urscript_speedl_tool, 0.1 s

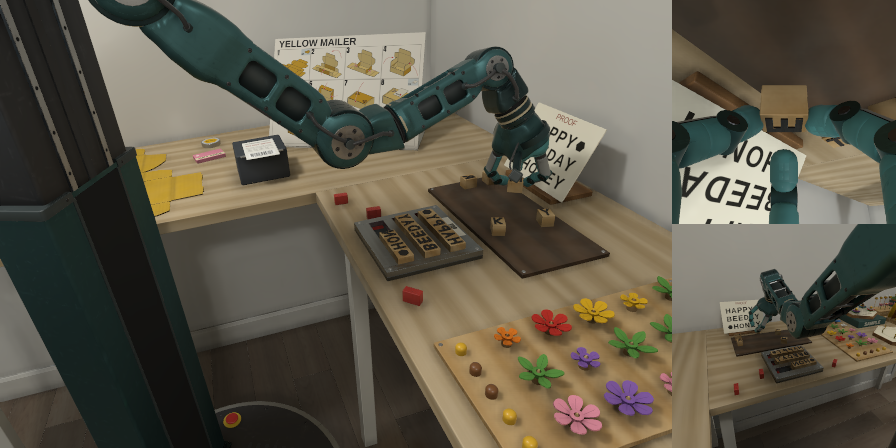R 316 405 858, 18 86 47, -66 -25 71, 27, tips 0 -23 152, 20 12 152, -16 9 150. Base. Camera 1317, -4 49 87, 100 9 0

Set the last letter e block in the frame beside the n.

speedl(in_tool([-0.009, 0.002, -0.024, 0.57, -0.35, 1.15]), a=5)
rq_move(234)
set_thumb([0.000, 0.000, 0.000])
set_index([0.000, 0.000, 0.000])
set_middle([0.000, 0.000, 0.000])
set_base([0.000, 0.000, 0.00])
